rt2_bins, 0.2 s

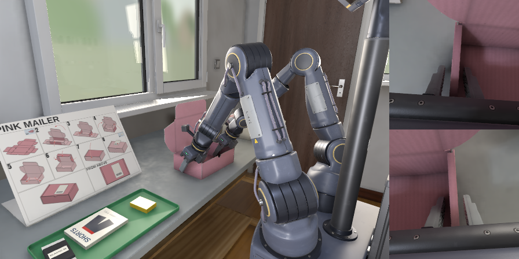R 526 -123 25, 54 3 -84, 6 -100 0, 30. L 515 100 28, 54 3 -84, 5 -100 0, 30. Base. Camera -133 734 447, 66 -70 -28, -72 -69 1

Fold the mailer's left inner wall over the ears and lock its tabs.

0 121 127 147 128 132 132 186 115 133 158 129 131 119 185 128 128 128
